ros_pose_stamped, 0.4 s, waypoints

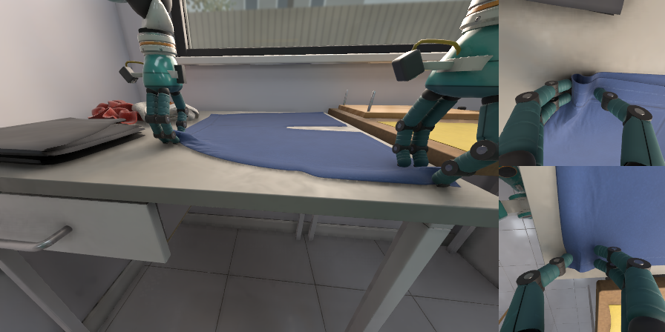R 345 -283 818, 2 0 -100, 97 -26 2, 31, tips 0 -22 146, 12 26 146, -12 25 146. L 571 95 817, 0 0 -100, 97 -26 0, 33, tips 0 27 145, 12 -23 147, -12 -24 147. Base. Head -9 26. Camera 182 -14 914, 89 -14 -43, -15 -99 0
right_pose: {position: {x: 0.3448, y: -0.2832, z: 0.8177}, orientation: {x: 0.792, y: 0.610, z: 0.005, w: 0.006}}
right_gripper: {position: 0.0308}
right_thumb: {thumb_x: 0.0000, thumb_y: -0.0223, thumb_z: 0.1458}
right_index: {index_x: 0.0115, index_y: 0.0257, index_z: 0.1464}
right_middle: {middle_x: -0.0115, middle_y: 0.0255, middle_z: 0.1463}
left_pose: {position: {x: 0.5714, y: 0.0955, z: 0.8174}, orientation: {x: -0.792, y: -0.610, z: -0.001, w: 0.000}}
left_gripper: {position: 0.0329}
left_thumb: {thumb_x: 0.0000, thumb_y: 0.0266, thumb_z: 0.1449}
left_index: {index_x: 0.0115, index_y: -0.0229, index_z: 0.1466}
left_middle: {middle_x: -0.0115, middle_y: -0.0238, middle_z: 0.1467}
base: {forward: 0.0000, left: 0.0000, turn_left: 0.000}
head: {pan: -0.152, tilt: 0.451}

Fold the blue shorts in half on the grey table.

right_pose: {position: {x: 0.3496, y: -0.2849, z: 0.8146}, orientation: {x: 0.792, y: 0.610, z: 0.001, w: 0.003}}
right_gripper: {position: 0.0165}
right_thumb: {thumb_x: 0.0000, thumb_y: -0.0130, thumb_z: 0.1453}
right_index: {index_x: 0.0115, index_y: 0.0192, index_z: 0.1468}
right_middle: {middle_x: -0.0115, middle_y: 0.0190, middle_z: 0.1467}
left_pose: {position: {x: 0.5757, y: 0.0946, z: 0.8135}, orientation: {x: -0.793, y: -0.610, z: 0.001, w: 0.005}}
left_gripper: {position: 0.0211}
left_thumb: {thumb_x: 0.0000, thumb_y: 0.0208, thumb_z: 0.1455}
left_index: {index_x: 0.0115, index_y: -0.0152, index_z: 0.1466}
left_middle: {middle_x: -0.0115, middle_y: -0.0164, middle_z: 0.1468}
base: {forward: 0.0000, left: -0.0002, turn_left: 0.000}
head: {pan: -0.153, tilt: 0.451}
